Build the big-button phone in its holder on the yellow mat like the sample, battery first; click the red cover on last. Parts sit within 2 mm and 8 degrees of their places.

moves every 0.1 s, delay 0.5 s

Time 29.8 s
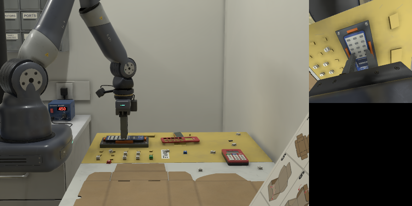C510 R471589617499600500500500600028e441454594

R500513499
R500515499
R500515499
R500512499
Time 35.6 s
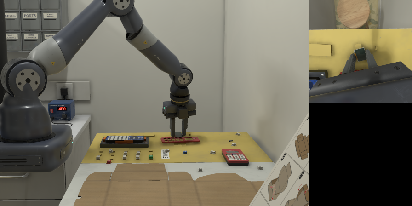C510 R518595641497597525596496527029e467476599

hold
R494485496500501500500
R487473491498502500500
R471475481495505501500
R456484472493509502500
R448492467491511501500
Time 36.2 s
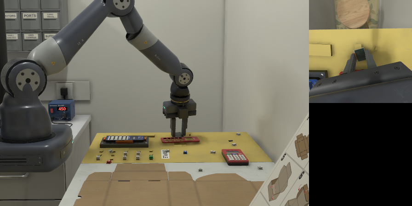C510 R518595641497597525596496527029e467477599

R447498467491511501500
R450501468491511502500
R454502470491510501500
R464504477493507501500
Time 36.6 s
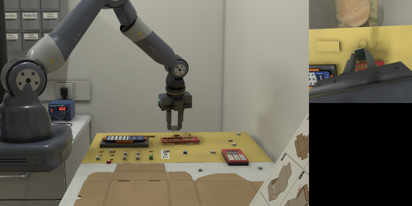C510 R512587637497598522597498523029e461469596

R477506486497504501500
R489506493499502500500
R496504497
hold
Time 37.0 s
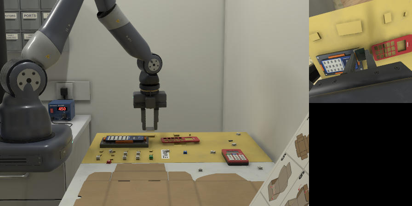C510 R490585623498600509600501507029e448458592

hold
hold
hold
hold
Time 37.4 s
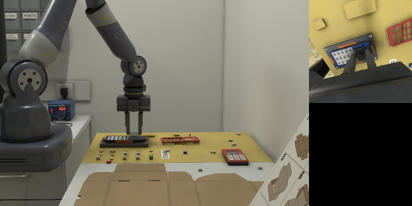C510 R479588616499600503600501499029e444455592

R500500500
hold
R500500499
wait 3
R500501500499500500500
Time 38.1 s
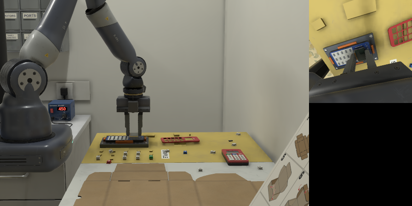C510 R479588616499600503600501499029e444455592

R500503500497499499500
R500503500
R500502500
hold
R499500499
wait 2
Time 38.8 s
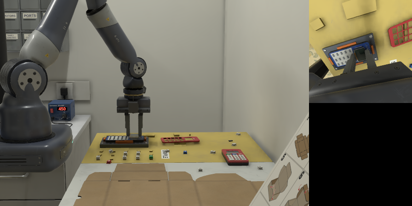C510 R479589616499600501600501500029e445456593

R500499499500500500510
R500499499500500500505
hold
hold
hold
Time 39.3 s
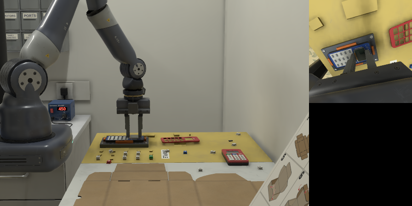C510 R479590617499600500600501500029e445456594

R499499499
R499497499500500500478
hold
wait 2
R500500499
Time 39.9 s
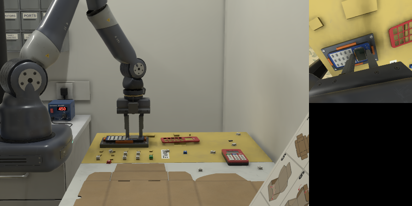C510 R479590617499600500600501500034e445456594

R500501499
R500502499
R499504499
R499507499
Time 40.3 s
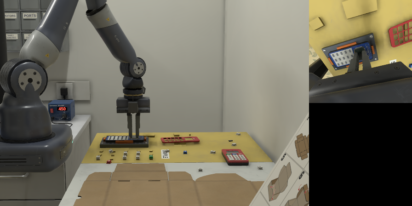C510 R479589617499600500600501500012e445456593

R499510499
R499511499
R500512499
R500511499
R499508499
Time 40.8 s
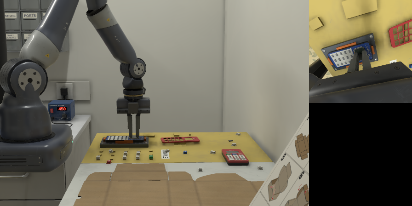C510 R479590616500600500600500500012e445456593

R499503499
R499500499
R499498499500500500514
R499495499
R500493499
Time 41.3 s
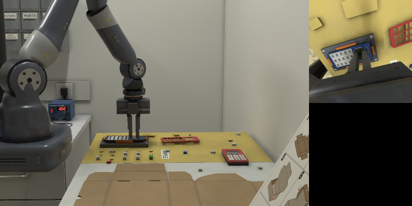C510 R479590617500600500600500500012e446457594

hold
hold
hold
hold
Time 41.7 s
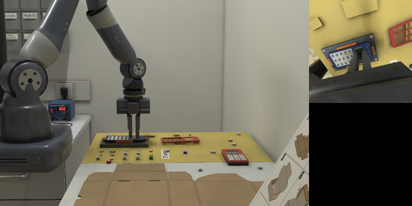C510 R479590616499600500600501500012e445456593

hold
R513495500500499500503
R528490502500498500500
R543492503500497500500
R554496504500495500500
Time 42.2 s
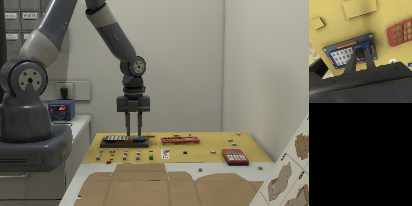C510 R479588616499600500600501500026e444455593

R560499504500494500500
R559499504500494499500
R559499504500494499500
R559499504500494499500
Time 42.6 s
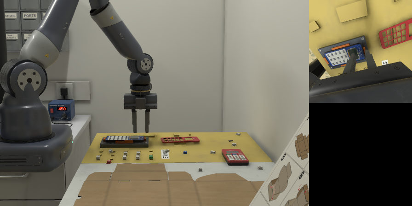C510 R487586617499600500600501502029e446456592

R559499505500494499500
R561499505500494499500
R560499505500494499500
R558500505500494499500
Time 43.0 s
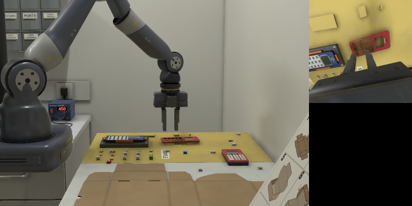C510 R513585620499600500599501511029e458465593

R555505504500494499500
R545511503500495499500
R528514502500497499500
R513514501
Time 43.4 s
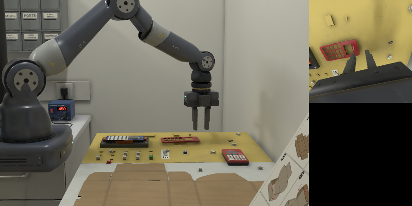C510 R539586622499600500598501520029e472479594

R504508500501499499500
hold
hold
R499499500500500499500
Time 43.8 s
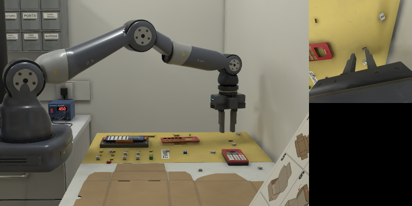C510 R561589624499600499596501528029e484503595

hold
hold
hold
hold
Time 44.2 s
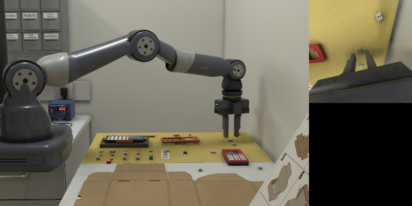C510 R563593624499600500596501529029e487511596

R500504500500500500492
R500509500
R499508500501500500500
R499504500
hold
R499500499
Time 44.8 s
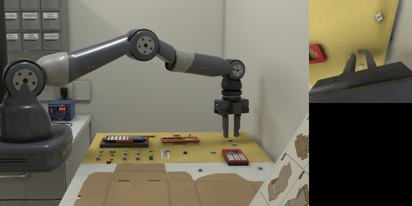C510 R563593624500600499596500529029e486510596

hold
R499499499500500500489
hold
hold
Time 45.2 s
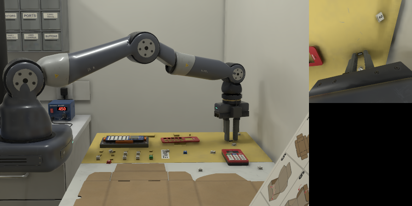C510 R563596624500600500596500529021e487512596

hold
hold
R499499499500500500497
R499499499500500500497
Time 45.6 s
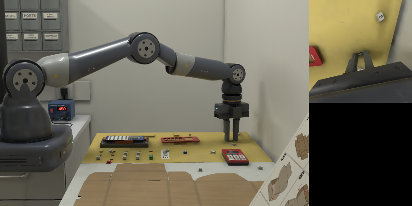C510 R563596624500600500596500529016e487512596

R499499499500500500506
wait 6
R498499499
hold
hold
hold
R494483499500497499500
R485469498500493499500
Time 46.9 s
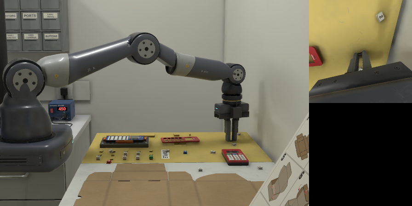C510 R563596624500600500596500529013e487513596

R470469497500486500500
R456483494500479501500
R446491493500475501500
R438496493500472501500
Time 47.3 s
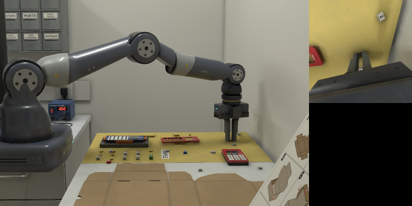C510 R563596624499600500596501530013e487512596

R434499493499470501500
R434500492499470501500
R433500493500469501500
R432500492500469501500
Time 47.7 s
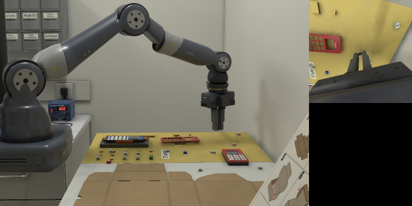C510 R548586623500600500585500552013e479491595

R435501493500470501500
R439502493500470501500
R448503494499475501500
R463505495499484501500
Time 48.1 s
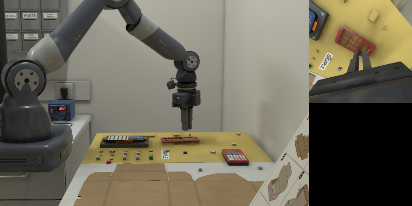C510 R520585620500600500554500584013e465471593

R479506497500492501500
R491505498
R498503499
hold
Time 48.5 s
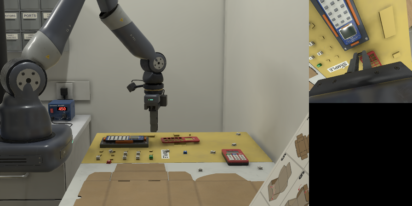C510 R493585617500600500511500599013e451459592

hold
hold
hold
hold
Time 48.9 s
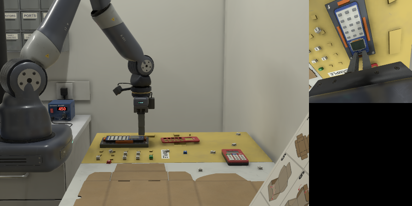C510 R485588616499600500500500600013e447457592

R500500499
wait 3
R500502499
R500504499
R500504499
R499502499
R499501499
hold
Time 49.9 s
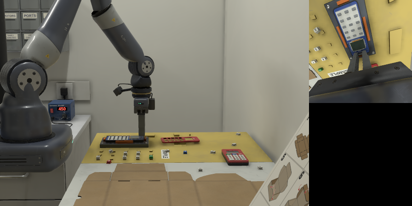C510 R486588616499600500500500600013e447457593

hold
R500500499500500500510
R500500499500500500505
hold
